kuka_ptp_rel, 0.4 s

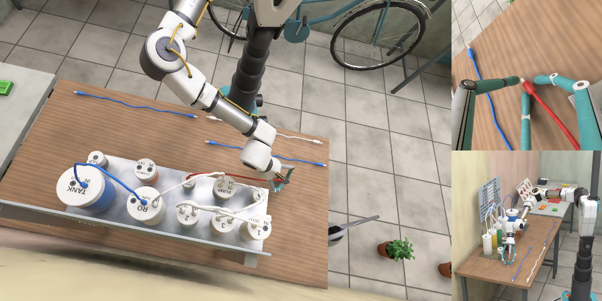R joints 84 34 -113 96 98 -30 135, 597 13 17, 8 58 -81, 17 -81 -56, 28, tips 0 -21 199, 19 11 199, -17 8 199. Torso joints 368. Base. Camera 808 -358 909, -36 17 -92, 13 98 13

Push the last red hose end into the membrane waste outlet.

PTP_REL {A1 0.01, A2 0.03, A3 -0.03, A4 0.05, A5 -0.04, A6 0.03, A7 0.04}
GRIP(15.3)
SET_thumb({thumb_x 0.0, thumb_y 5.8, thumb_z 0.0})
SET_index({index_x -5.1, index_y -3.8, index_z 0.0})
SET_middle({middle_x 4.5, middle_y -2.7, middle_z -0.5})
